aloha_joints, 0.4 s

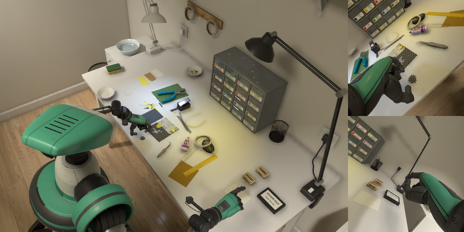R joints -8 43 16 127 20 -33 26, 546 -351 151, 67 -1 -75, 75 1 67, 0, tips 32 78 94, 29 110 122, 5 40 64, -10 37 59, -22 37 54. L joints -2 58 3 122 58 -60 14, 455 284 28, -5 -14 -99, -97 25 2, 25, tips 16 -19 106, 17 -75 107, 6 -43 74, -9 -40 66, -21 -39 60. Torso joints 189. Camera -10 -714 1280, 39 58 -72, 83 -56 0
[-0.026, 1.014, 0.047, 2.128, 1.006, -1.046, 0.248, 0.26, 0.016, -0.019, 0.106, 0.017, -0.075, 0.107, 0.006, -0.043, 0.074, -0.009, -0.040, 0.066, -0.021, -0.039, 0.060, -0.134, 0.753, 0.277, 2.209, 0.352, -0.568, 0.462, 0.00, 0.032, 0.078, 0.094, 0.029, 0.110, 0.122, 0.005, 0.040, 0.064, -0.010, 0.037, 0.059, -0.022, 0.037, 0.054, 0.189]

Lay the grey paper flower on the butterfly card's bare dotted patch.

[-0.009, 0.980, -0.007, 2.116, 0.930, -1.033, 0.294, 0.24, 0.016, -0.021, 0.106, 0.017, -0.073, 0.107, 0.006, -0.043, 0.074, -0.010, -0.040, 0.066, -0.021, -0.039, 0.059, -0.134, 0.753, 0.277, 2.209, 0.352, -0.568, 0.462, 0.00, 0.033, 0.078, 0.094, 0.029, 0.110, 0.122, 0.005, 0.040, 0.064, -0.010, 0.037, 0.060, -0.022, 0.037, 0.054, 0.189]
